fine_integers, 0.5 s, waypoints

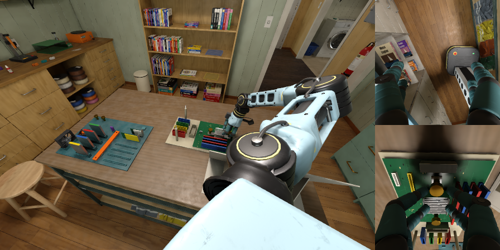R 233 -649 75, 21 8 -98, -36 93 0, 31, tips 18 -23 131, 19 23 131, -19 23 131, -19 -22 131. L 299 357 231, 0 0 -100, 0 -100 0, 112, tips 19 66 131, 19 -66 131, -19 -66 131, -19 66 131. Base. Head -55 44. Camera 98 -68 660, 41 -59 -70, -82 -57 0
23268,-64868,7490,-5389,28708,606,3051,1827,-2326,13111,1857,2345,13115,-1857,2263,13081,-1857,-2247,13073,29943,35676,23118,-31405,3,-42,11170,1857,6610,13104,1857,-6608,13104,-1857,-6608,13104,-1857,6613,13102,0,0,0,-9582,7686

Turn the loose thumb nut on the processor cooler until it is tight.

21631,-63751,7513,-21970,20125,2512,3067,1827,-2331,13107,1857,2368,13111,-1857,2260,13082,-1857,-2239,13082,29956,35674,23121,-31405,3,-28,11170,1857,6610,13104,1857,-6608,13104,-1857,-6608,13104,-1857,6613,13102,7,5,-1,-9579,7686
